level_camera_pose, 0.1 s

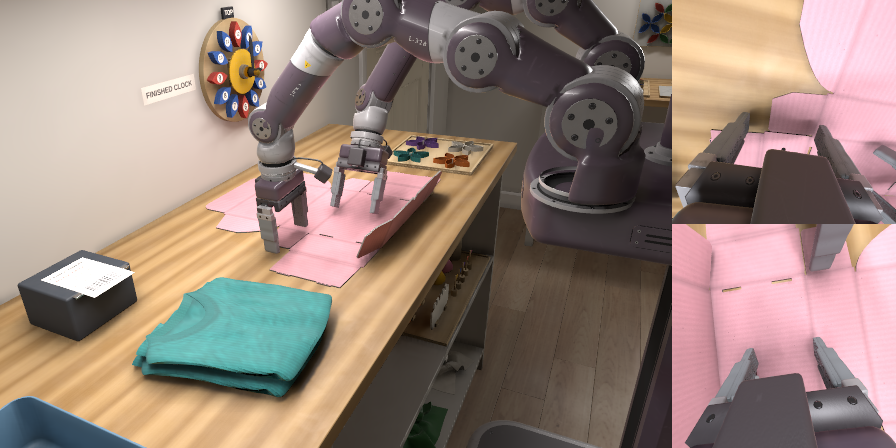R 25 466 1059, -21 88 -42, -90 -1 43, 80. L -111 468 940, 4 100 7, 47 -8 88, 94. Base. Camera 492, -1 43 90, 100 3 0
R506616515479588458410499543080 L472617485504600507547492588094 B500500500

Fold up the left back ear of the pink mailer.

R505616519478588458411499546080 L472617490504600507547492588094
